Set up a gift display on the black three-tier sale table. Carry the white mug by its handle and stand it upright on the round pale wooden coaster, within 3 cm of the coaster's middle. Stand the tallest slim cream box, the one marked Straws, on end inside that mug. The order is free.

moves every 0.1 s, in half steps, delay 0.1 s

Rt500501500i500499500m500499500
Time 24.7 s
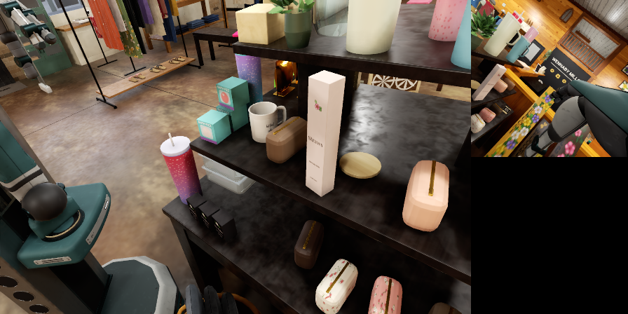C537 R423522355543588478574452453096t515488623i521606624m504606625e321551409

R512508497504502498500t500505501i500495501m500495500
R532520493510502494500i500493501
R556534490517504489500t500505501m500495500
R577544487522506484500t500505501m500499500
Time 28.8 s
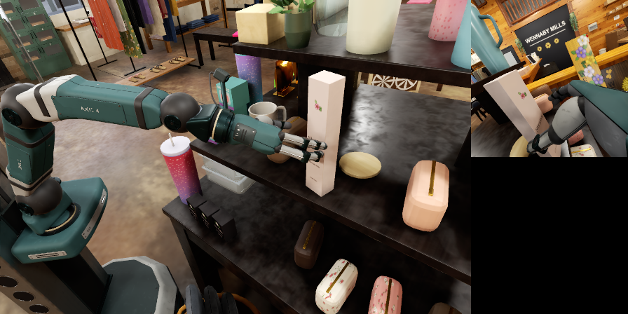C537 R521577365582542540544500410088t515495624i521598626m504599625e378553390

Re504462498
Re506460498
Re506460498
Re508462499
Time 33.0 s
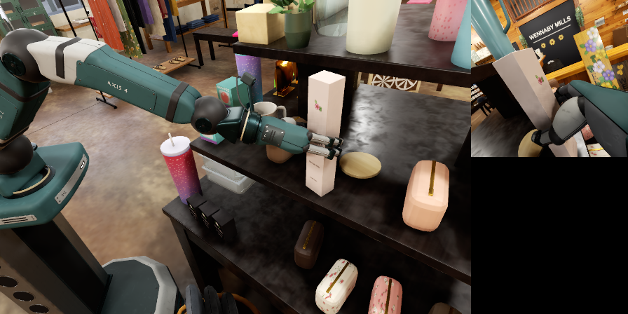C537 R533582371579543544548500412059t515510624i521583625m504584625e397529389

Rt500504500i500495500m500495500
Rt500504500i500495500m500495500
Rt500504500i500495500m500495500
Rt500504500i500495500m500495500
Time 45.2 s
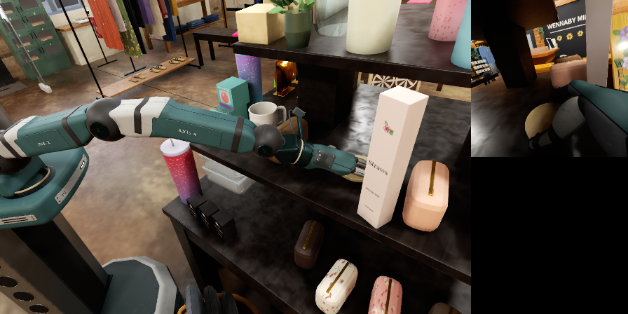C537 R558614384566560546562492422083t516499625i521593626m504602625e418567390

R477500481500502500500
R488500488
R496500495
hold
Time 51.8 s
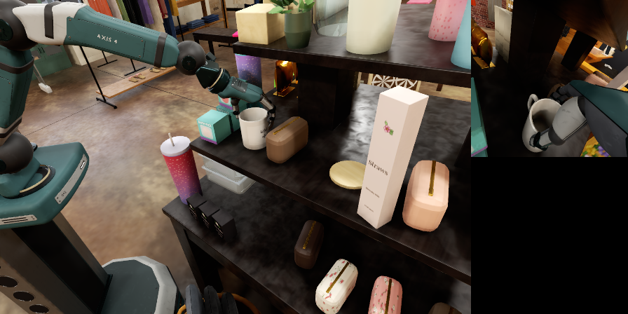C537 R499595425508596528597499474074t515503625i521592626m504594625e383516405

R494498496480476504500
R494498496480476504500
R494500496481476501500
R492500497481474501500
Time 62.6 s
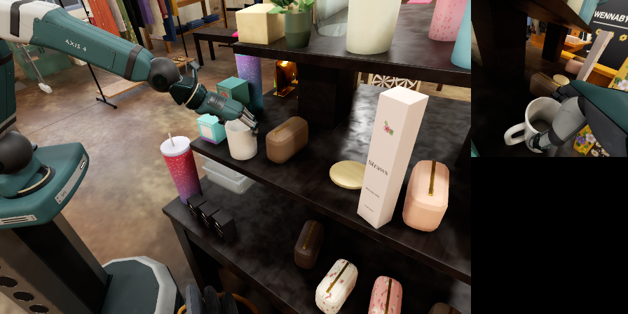C537 R489596413522589539587500451077t516503624i521594625m504594625e372510401

R500500500498498501500m500497500
R500500500494494502500t500509500
R500498500491490504500i499494500
R500498500485484506500t499508500m500497500
R500498500482480508500
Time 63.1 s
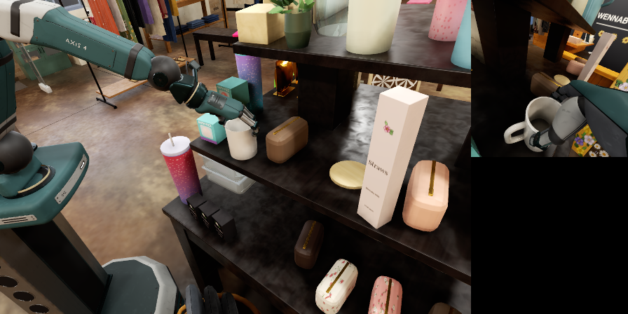C537 R489596413519591537589500454075t516504625i521594626m504594625e373510401

R500498500482478508500
R499498498482478508500
R499498498481476506500
R499500498481476506500
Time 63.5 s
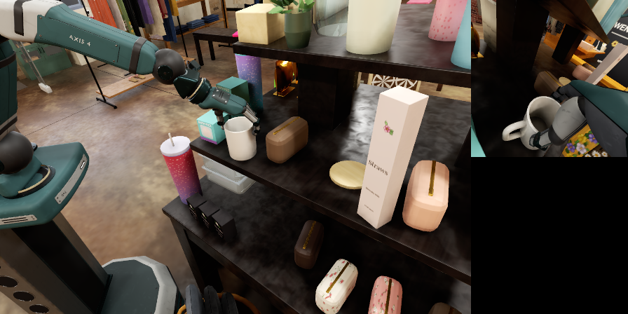C537 R489596412510595528594500466075t516503624i521594625m504594625e374511402

R500500500481476506500
R500500500482476503500
R499500498481476501500
R499500498481476501500
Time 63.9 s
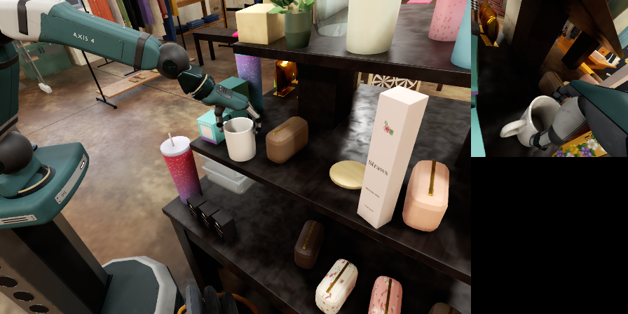C537 R488596412502599514599500486075t516504624i521594625m504594625e376512402

R502500499481476501500
R502500499481476501500
R500500500482474499500
R499502498482476499500
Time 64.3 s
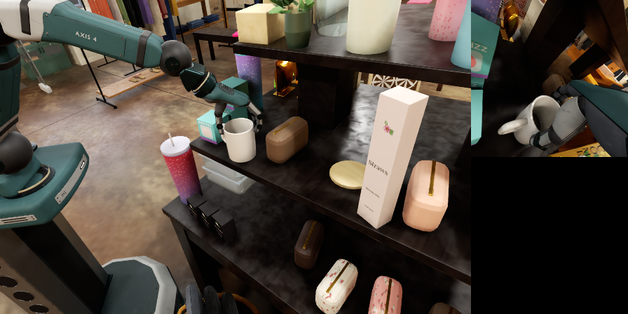C537 R488596411500600502600500501075t516503624i521594625m504594625e377512402

R499502498482476499500
R501502497481476497500t498508500i501494501
R501500497481476495500
R501500497482476494500
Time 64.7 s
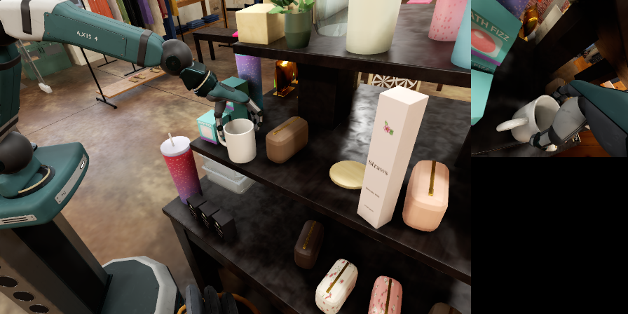C537 R488596410502599489598500519075t516503624i521594625m504594625e377512403

R501502497482476494500
R501502497482476492500
R500502496482476492500
R500502496482478492500
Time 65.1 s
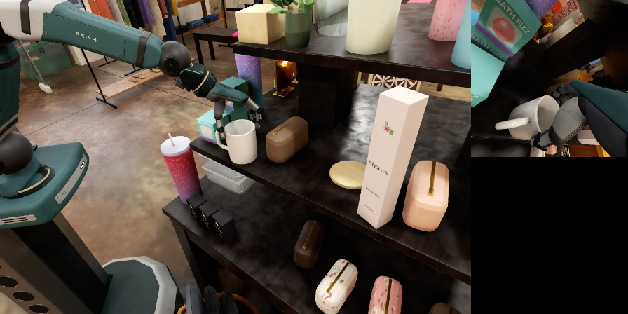C537 R489596409511596475592499539075t515503624i522594625m504594625e376512403

R500502496481478491500
R501502497480478489500
R501502497482480488500
R502502495482480488500
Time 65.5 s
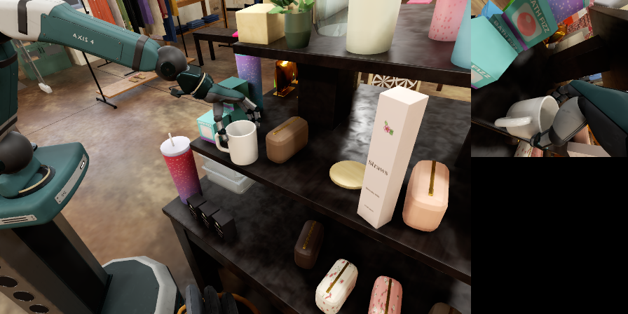C537 R489596408522591465585500553075t515503624i522594625m504594625e374511403

R502502495482482488500
R500502496484484487500
R501502497487488490500t500509501i499495501
R501502497491492493500
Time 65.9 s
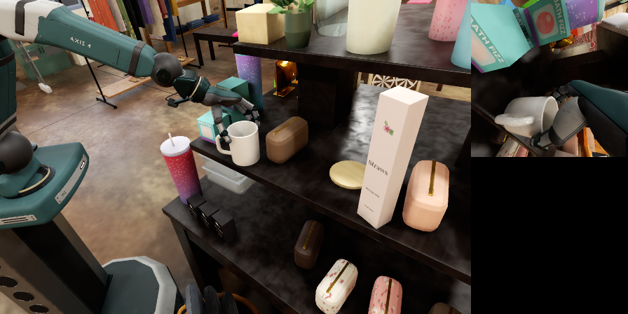C537 R490596407535583458577500564075t515503624i522594625m504594625e373510403

hold
R499500498497498499500
hold
hold
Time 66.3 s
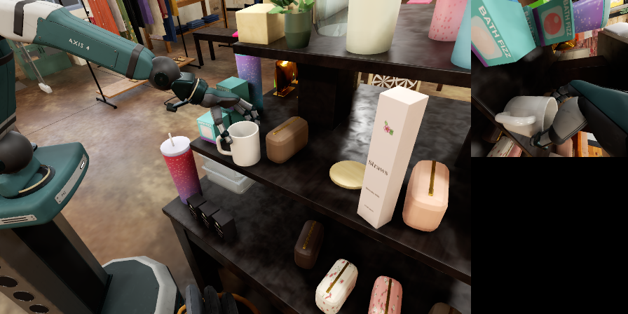C537 R490596407540581456574500567075t515504625i522594626m504594626e372510403

Rt500506500i499495500
Rt500502500i500498500m500499500
Rt500499500i500501500m500501500
Rt500497500i500503500m500503500
Rt500495500i500502501m500505500
Rt500491500i500505501m500508500
Rt500492500i500504500m500505500
Ri500503500
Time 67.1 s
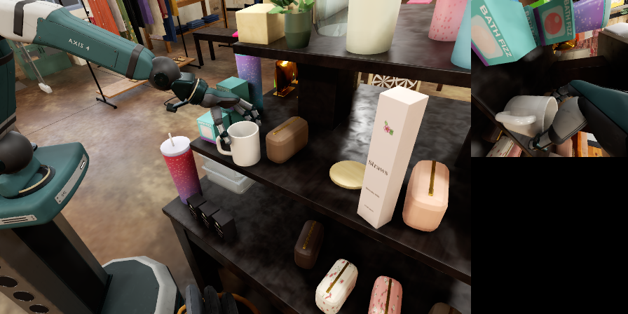C537 R490596407540580456574500567084t515499625i522598626m504598626e372510403

R500498500t500498500
R497486503506504500500i499500500
R493474509511508500500t500499500
R488462514514510498500
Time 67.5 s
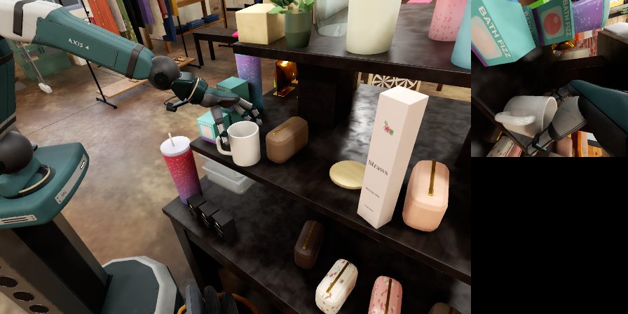C537 R490595407539581457575499566095t515492624i521601626m504602626e372510403

R485456515518512497500
R485456515518512497500i500501500
R488460512516512498500
R494476507
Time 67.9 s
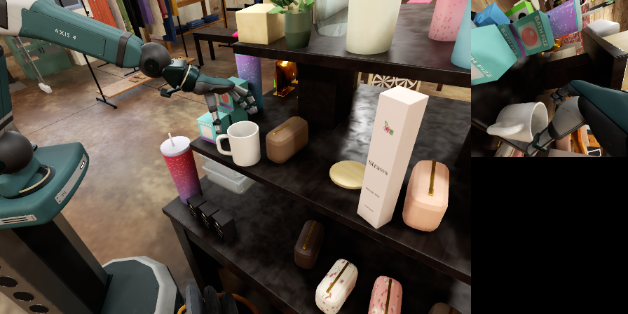C537 R487587410538585463580490559096t515491624i521602626m504602626e366507403

R497492503503502501500
hold
hold
R497500497506506498500t500506500i500494500m501495500
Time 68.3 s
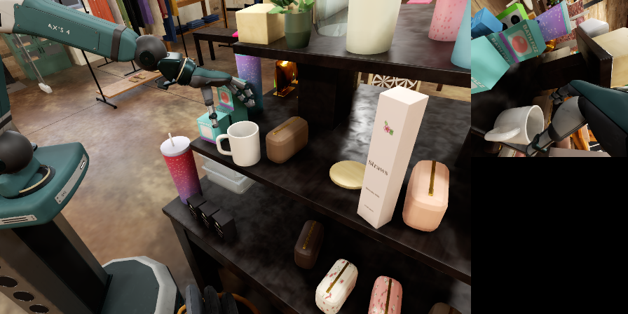C537 R486584411536587466582488556096t515491624i521602625m504602626e364507403

R491500495514512496500t500513500i500488500m501489500
R486500493521518493500t500512500i500489500m500489500
R482500492526520494500t500511500i500490500m500489500
R479502491527522493500t500512500i500489500m500488500
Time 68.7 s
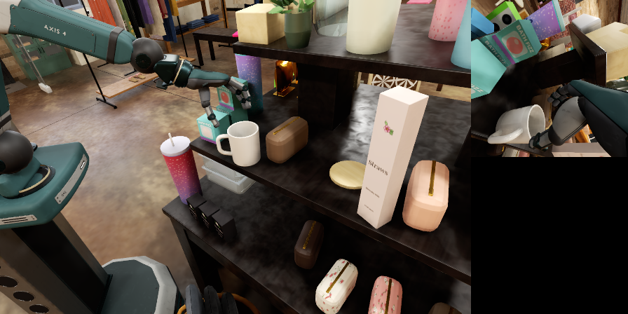C537 R485584411536588470584483551078t515501625i521593626m504594626e362506402

R478502490529524492500t500513500i500490500m500488500
R478502490531524491500t500511500i500490500m500488500
R478502490531522491500t500510500i500489500m500489500
R478504490531522491500t500502500i500494500m500494500
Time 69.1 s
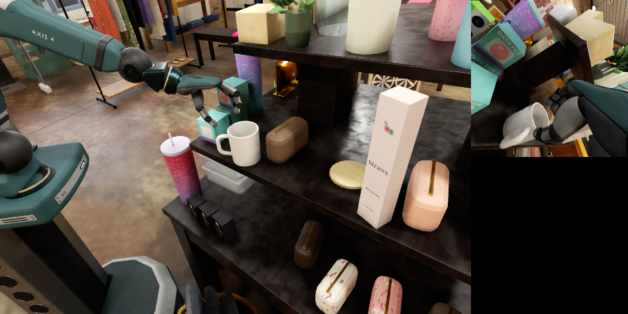C537 R481584409537591483590469531050t515515625i521580626m504580626e357504402

R478504490531522491500t500502500i500495500m500496500
R478504490531520491500i500497499m500498499
R478504490531520491500t501509498i500493498m500496498
R480504489531520491500t500503499i500498499m500498499
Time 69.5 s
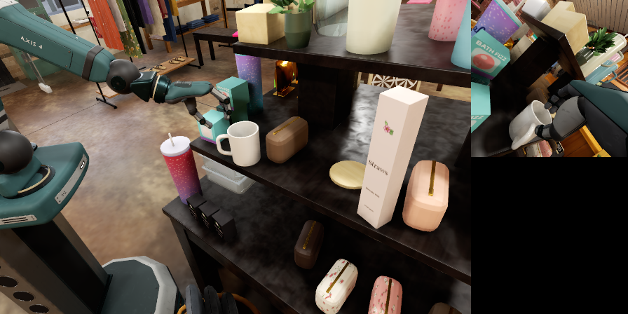C537 R476585408542591499591458505035t515520625i521571626m504571625e352503401

R483508490531518491500t500508499i500496500m500497500
R483510490530518490500t500498501i500503501m500502501
R483510490532518489500
R485510491532516489500t500496501
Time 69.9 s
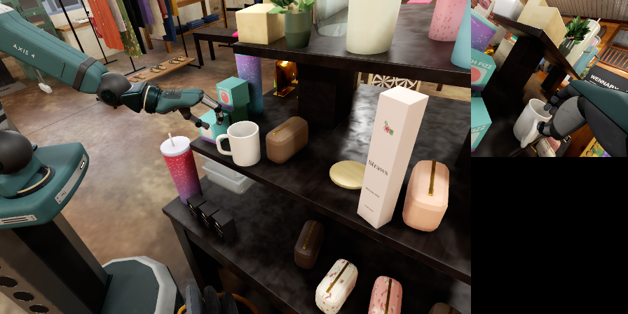C537 R472586406549586514587453482025t515527624i521567625m504568625e350503401

R487512490530516490500
R487514490531514491500
R487514490532514489500
R490516491532514489500
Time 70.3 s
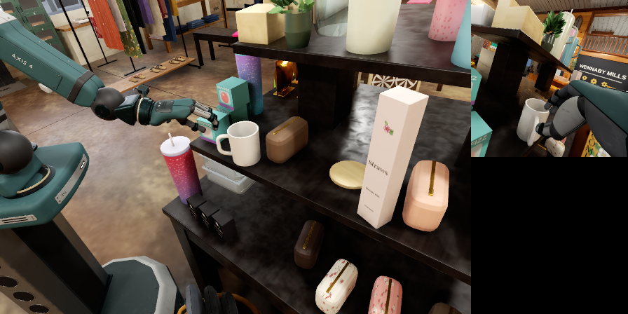C537 R469588405558577527580454462032t515523625i521570625m504570625e350503400

R492520490532512489500
R492520490532512489500
R492518490532512489500
R492520492532510489500
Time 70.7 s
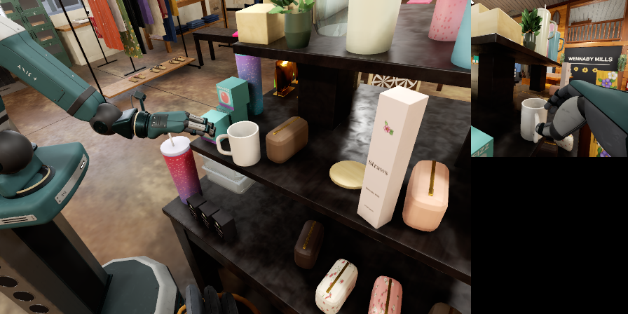C537 R468591404567564538571459444032t515523625i521570625m504571625e355504400

R494522492531510487500
R494522492531508487500
R494522492531508487500
R495522493532508489500
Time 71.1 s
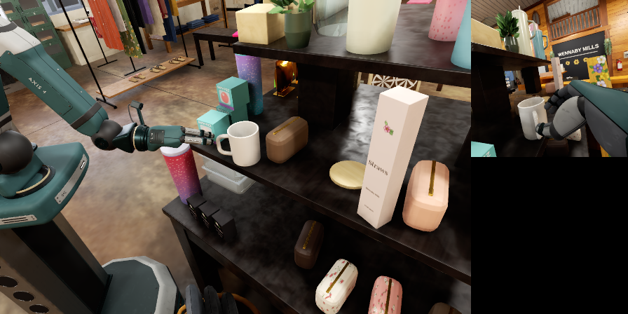C537 R466595402575548546564468430032t515523625i521570625m504571625e363506399

R495522493532506489500
R498522494531506487500
R500520496533504486500
R503520497533504486500
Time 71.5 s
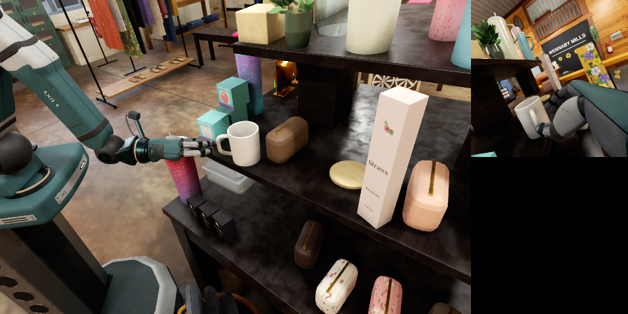C537 R466599401580530551558480421032t515523625i521570625m504571625e373510398

R506520500531502487500
R509518501528500488500
R510516502526500489500
R507512501520500492500
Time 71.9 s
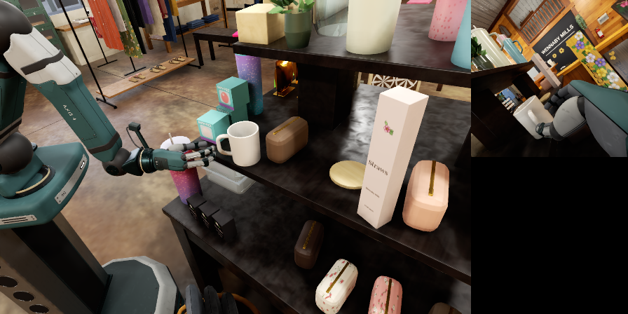C537 R467602401583510555556494417032t515523625i521570625m504571625e384517398

R505510502515500494500
hold
R501502502502500499500
hold
